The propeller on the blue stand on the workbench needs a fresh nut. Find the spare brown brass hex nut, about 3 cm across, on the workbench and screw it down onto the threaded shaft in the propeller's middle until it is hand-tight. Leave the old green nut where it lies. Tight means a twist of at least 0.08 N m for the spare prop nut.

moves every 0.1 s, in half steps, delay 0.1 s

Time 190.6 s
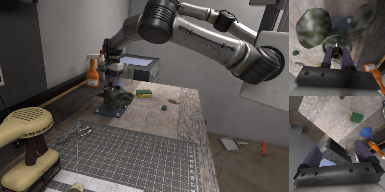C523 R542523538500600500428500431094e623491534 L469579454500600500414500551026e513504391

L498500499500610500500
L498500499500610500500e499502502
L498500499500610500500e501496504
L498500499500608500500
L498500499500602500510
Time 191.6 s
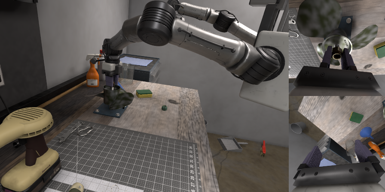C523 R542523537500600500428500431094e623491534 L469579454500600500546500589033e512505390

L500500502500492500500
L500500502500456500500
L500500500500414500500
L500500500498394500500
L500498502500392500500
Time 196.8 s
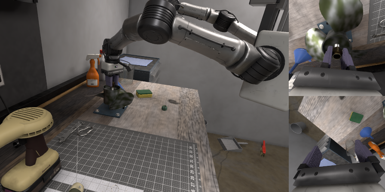C523 R542522538500600500428500431094e623491534 L469580454500600500428500430026e512504391

L500500498500610500500e500498502
L500500498500608498500
L500500498500610500500e500502498
L500500498500610500500e500496502
L500500498500608500500
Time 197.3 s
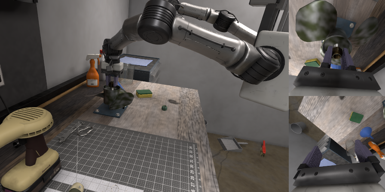C523 R542523538500600500428500431094e623491534 L469580454500600500403500524026e512504391

L500500498500608500500e500500500
L500500498500610500500e500498502
L500500498500610500500
L500500498500610500500e500502498
L500500498500608500500e499498504
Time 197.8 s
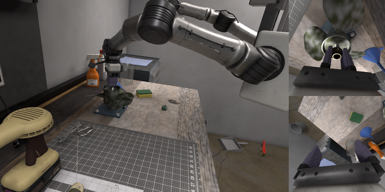C523 R542523538500600500428500431094e623491534 L469580454500600500468500595026e512504391

L498500499500608500500
L498500499500602500510
L498500499500566500500
hold
hold
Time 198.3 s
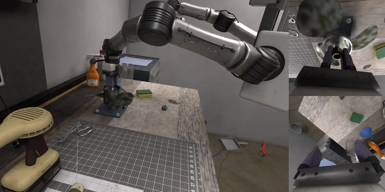C523 R542523537500600500428500431094e623491534 L469580454500600500545500589028e512505390

L500500500
L502500501500500500500
L502500501500494500500
L500500500500456500500
L500500500500414500500
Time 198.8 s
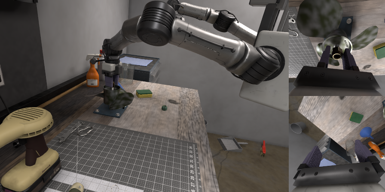C523 R542523537500600500428500431094e623491534 L469580454500600500540500592036e512505390

L500500500498394500500
L500500500500392500500
L500500500500390500500
L500500500500390500500
L500498502500392500500e507478519
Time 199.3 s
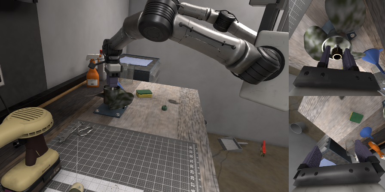C523 R542523537500600500428500431094e623491534 L469580454500600500447500585036e513502392

L500498500500392500500
L500500500500390500500
L500500500500390500500
L500500500500392500500e508478523
L500500500500392500500
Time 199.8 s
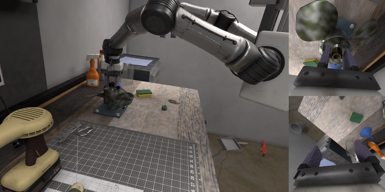C523 R542523537500600500428500431094e623491534 L469580454500600500400500501036e515497397

L500500500500392500500e503490512
L500500500500390498500e498502500
L500500500500390498500e500502500
L500500500498390500500e500502498
L500500500498392500500
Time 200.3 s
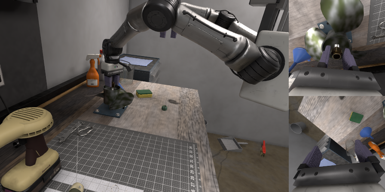C523 R542523538500600500428500431094e623491534 L469580454501600500446500416036e516494399

L500500498500392500500e500500500
L500500500500390502500e499504494
L500500500500390500500
L500500500500390500500e500500498
L500500500500392500500e500502498
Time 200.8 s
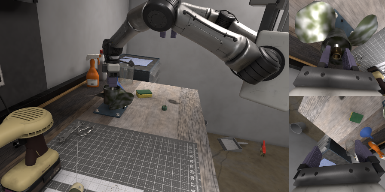C523 R542523537500600500428500431094e623491534 L469580454501600500542500409036e516494400

L500502500500392500500e500502498
L500500500500390500500e500502498
L500500500500390500500e500498500
L500500500498398500500
L500500500498436500500
